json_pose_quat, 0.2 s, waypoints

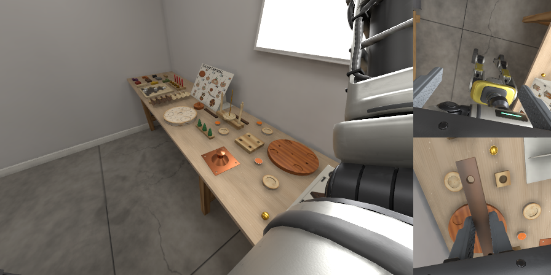R 87 -643 1091, 0 0 -100, 0 100 0, 21. L 305 152 1414, 0 0 -100, 0 -100 0, 110. Base. Head -35 40. Camera 110 -49 1372, 63 -44 -64, -57 -82 0
{"right": {"position": [0.087, -0.643, 1.091], "rotation": [0.000, 0.002, -1.000, 0.000], "gripper": 0.021}, "left": {"position": [0.305, 0.152, 1.414], "rotation": [0.000, -1.000, 0.000, 0.001], "gripper": 0.110}, "base": [0.000, 0.000, 0.000], "head": [-0.609, 0.697]}

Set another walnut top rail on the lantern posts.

{"right": {"gripper": 0.000}, "base": [-0.056, 0.000, -0.002]}
